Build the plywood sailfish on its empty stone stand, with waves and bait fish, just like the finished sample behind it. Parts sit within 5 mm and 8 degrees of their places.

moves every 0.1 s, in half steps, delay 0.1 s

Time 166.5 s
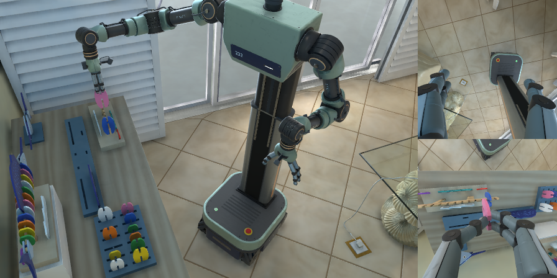C546 R391761580508598481536479409000t500494644i512512647m488511647e452710635 L584788488500600500423500563126t500575645i512426647m488426647e640750539

hold
R506516488504496504500 L502500498
R510536482508492506500
R510552486
R506556494
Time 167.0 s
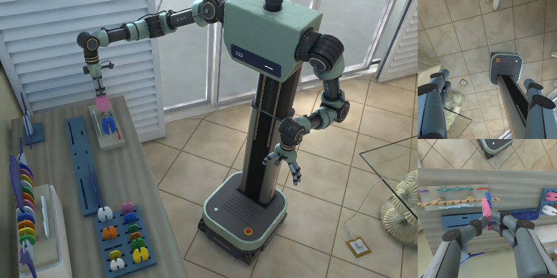C546 R392767577506599485540483410000t500494644i512512647m488511647e454715632 L583788487500600500423500563126t500575645i512426647m488426647e640750539

R504556500
R504544502500500502500
R504524502
hold
hold
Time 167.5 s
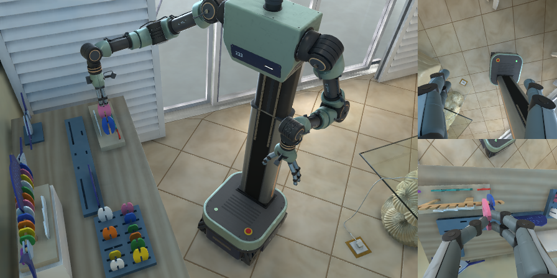C546 R392777577505599485540484410000t500494644i512512647m488511647e456720630 L583788487500600500423500563126t500575645i512426647m488426647e640750539

R502510500
R502524500
R502538500
R502542500
R504544500
R504544500
